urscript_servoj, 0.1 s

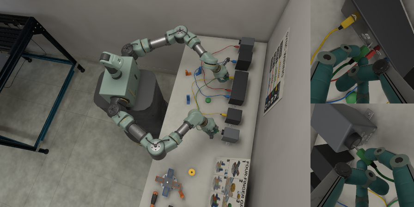R joints 104 39 -107 96 -134 78 48, 654 -227 129, 55 -5 -84, -83 8 -55, 20, tips 0 28 102, 12 6 146, -11 6 147. L joints 98 23 -100 76 -132 83 23, 707 144 130, 51 5 -86, 85 -20 49, 20, tips 0 -28 102, 11 -6 147, -12 -5 147. Torso joints 280. Base. Camera 558 -559 1437, -23 34 -91, 97 14 -19
servoj([1.8148, 0.6757, -1.8707, 1.6775, -2.3326, 1.3604, 0.8308]) # right
rq_move(219) # right
set_thumb([0.000, 0.028, 0.102]) # right
set_index([0.012, 0.006, 0.146]) # right
set_middle([-0.011, 0.006, 0.147]) # right
servoj([1.7178, 0.4031, -1.7380, 1.3216, -2.3070, 1.4458, 0.4000]) # left
rq_move(219) # left
set_thumb([0.000, -0.028, 0.102]) # left
set_index([0.011, -0.006, 0.147]) # left
set_middle([-0.012, -0.005, 0.147]) # left
set_torso([0.280])
set_base([0.000, 0.000, 0.0000])

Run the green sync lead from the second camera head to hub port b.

servoj([1.7215, 0.6765, -1.8779, 1.6775, -2.4100, 1.3031, 0.8990]) # right
rq_move(246) # right
set_thumb([0.000, 0.028, 0.101]) # right
set_index([-0.001, 0.005, 0.141]) # right
set_middle([0.002, 0.004, 0.141]) # right
servoj([1.6337, 0.4025, -1.7459, 1.3179, -2.3592, 1.3794, 0.4571]) # left
rq_move(247) # left
set_index([-0.001, -0.005, 0.141]) # left
set_middle([0.000, -0.004, 0.142]) # left
set_base([0.000, 0.000, -0.0002])
